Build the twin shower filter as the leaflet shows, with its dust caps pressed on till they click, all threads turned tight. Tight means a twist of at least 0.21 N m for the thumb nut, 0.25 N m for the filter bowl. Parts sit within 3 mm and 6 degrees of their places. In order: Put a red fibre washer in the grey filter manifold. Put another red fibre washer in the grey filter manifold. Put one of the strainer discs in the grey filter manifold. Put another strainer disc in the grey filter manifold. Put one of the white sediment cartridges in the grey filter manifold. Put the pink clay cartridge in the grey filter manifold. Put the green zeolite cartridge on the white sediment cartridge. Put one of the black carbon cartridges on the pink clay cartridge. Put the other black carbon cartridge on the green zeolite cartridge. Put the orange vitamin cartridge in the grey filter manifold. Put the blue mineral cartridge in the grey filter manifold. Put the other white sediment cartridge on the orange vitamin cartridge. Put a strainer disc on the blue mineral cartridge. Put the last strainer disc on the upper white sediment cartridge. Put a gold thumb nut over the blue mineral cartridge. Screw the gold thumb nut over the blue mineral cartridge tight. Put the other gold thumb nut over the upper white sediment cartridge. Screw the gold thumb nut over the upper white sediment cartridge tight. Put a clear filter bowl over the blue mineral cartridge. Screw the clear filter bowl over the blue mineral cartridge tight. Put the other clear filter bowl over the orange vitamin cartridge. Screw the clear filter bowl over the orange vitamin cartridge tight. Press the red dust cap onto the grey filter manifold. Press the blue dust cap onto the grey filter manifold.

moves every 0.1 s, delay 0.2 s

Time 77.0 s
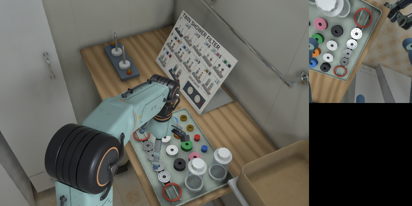C548 R506716400500600500406499467142t500418647i571541647m429541647e470620328

hold
B502500500
B507500500
B515501500
B523501500
B531501500
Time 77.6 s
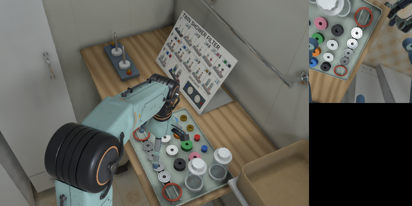C548 R505716402499600500406499467142t500418647i571541647m429541647e469620331

B537502500
B543502499
B549502499
B554503500
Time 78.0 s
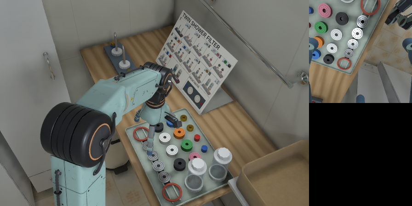C548 R500716415499600500406499467142t500418647i571541647m429541647e465620341

B559503500
B563503499
B566503499
B569503500
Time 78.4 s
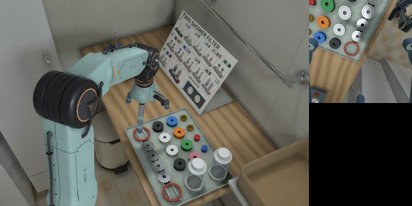C548 R491716437500600500406500467142t500418647i571541647m429541647e457620362

B570503500
B571503499
B572504499
B571504499
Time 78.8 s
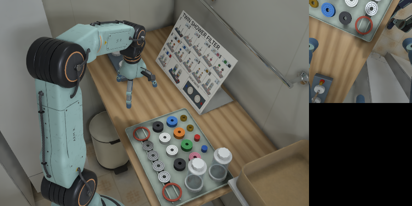C548 R480716465500600500405499467142t500418647i571541647m429541647e446620390

B569503500
B567503500
B564503499
B559503499
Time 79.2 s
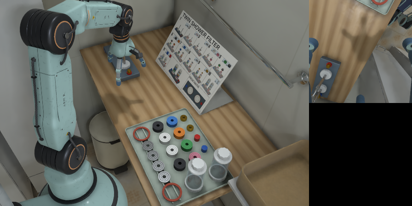C548 R468716498500600500405499467142t500418647i571541647m429541647e432620426

B555502500
B550502500
B543502500
B538502499
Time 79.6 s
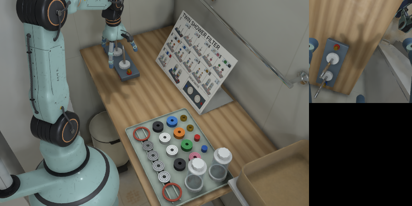C548 R460716518500600500405500468142t500418647i571541647m429541647e425620444

B531502499
B524501500
B516501500
B509500500
